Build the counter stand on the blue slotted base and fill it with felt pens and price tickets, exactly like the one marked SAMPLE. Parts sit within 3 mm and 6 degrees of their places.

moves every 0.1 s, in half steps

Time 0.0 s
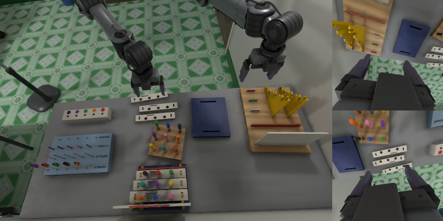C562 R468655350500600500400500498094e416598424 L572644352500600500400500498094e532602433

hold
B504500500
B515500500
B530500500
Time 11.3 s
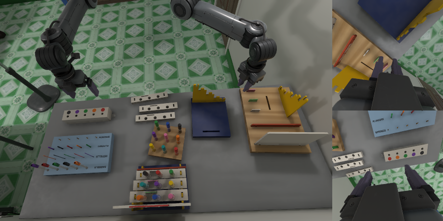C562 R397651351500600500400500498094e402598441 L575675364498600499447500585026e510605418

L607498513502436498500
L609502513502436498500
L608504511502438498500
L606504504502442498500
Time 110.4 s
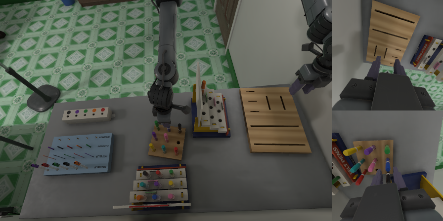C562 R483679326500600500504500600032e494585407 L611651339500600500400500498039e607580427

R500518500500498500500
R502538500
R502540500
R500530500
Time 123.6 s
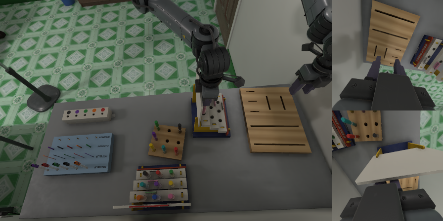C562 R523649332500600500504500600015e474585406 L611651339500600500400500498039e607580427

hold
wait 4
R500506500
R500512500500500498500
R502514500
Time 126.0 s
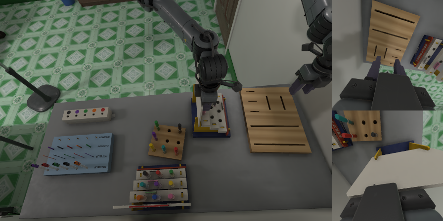C562 R523655332501600501504499600032e479585408 L611651339500600500400500498039e607580427

hold
R500496500
R500476500
R502456496
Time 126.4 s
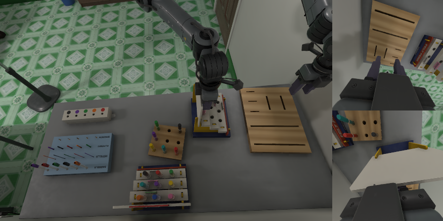C562 R524652332501600500504500600032e478585407 L611651339500600500400500498039e607580427

R511450477
R521454454
R522460430500500502500e521508438
R510470413500500504500
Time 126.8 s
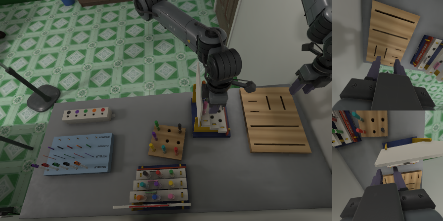C562 R527642320500600500504500600032e478587397 L611651339500600500400500498039e607580427

R489486406498500504500
R468506408498500504500
R456530424
R454550444
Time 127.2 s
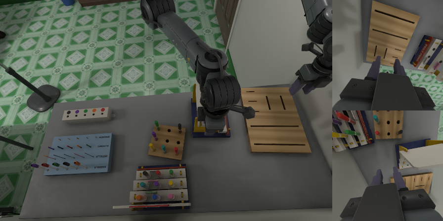C562 R520646301498600499504501600032e485587385 L611651338500600500400500498039e607580427

R447570468
R437582485498500502500
R424580497
R415570502500500498500
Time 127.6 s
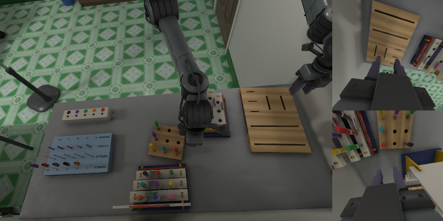C562 R505662298498600499504501600032e488587384 L611651339500600500400500498039e607580427

R409562503
R407556503500500498500
R411550504500500498500
R421542503500500498500
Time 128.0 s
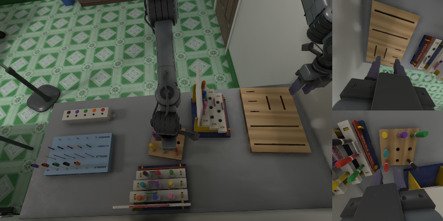C562 R485675299500600500504500600032e489587384 L611651339500600500400500498039e607580427

R441532503
R462522502e483500492
R482512500
R492502499
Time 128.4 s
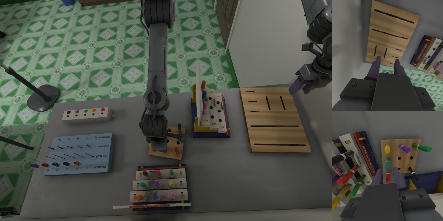C562 R478679299500600500504500600032e486587381 L611651339500600500400500498039e607580427

hold
hold
hold
R500520502
R498538502
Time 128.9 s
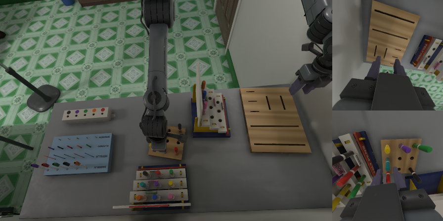C562 R478681299500600500504500600032e486587381 L611651339500600500400500498039e607580427

R498538500
R500532500
R500518500
R500506500
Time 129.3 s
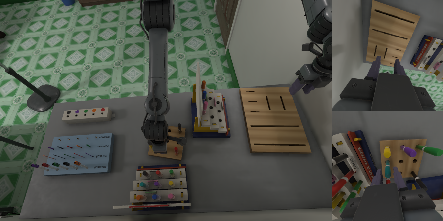C562 R478687299500600500504500600032e486586377 L611651338500600500400500498039e607580427

hold
R500500500500500500468
hold
hold
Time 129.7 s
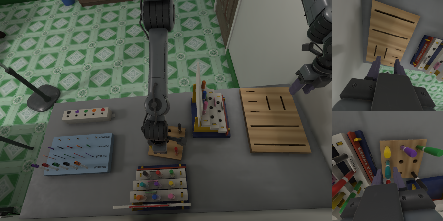C562 R478687299500600500504500600023e486586377 L611651339500600500400500498039e607580427

hold
hold
hold
R502496500
R502480500
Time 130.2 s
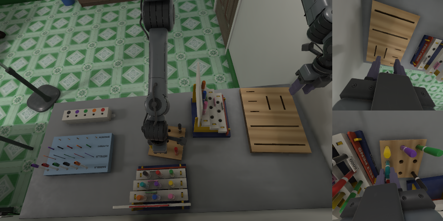C562 R478687299500600500504500600015e486586377 L611651339500600500400500498039e607580427

R500462500
R500450502
R504442504
R513426510
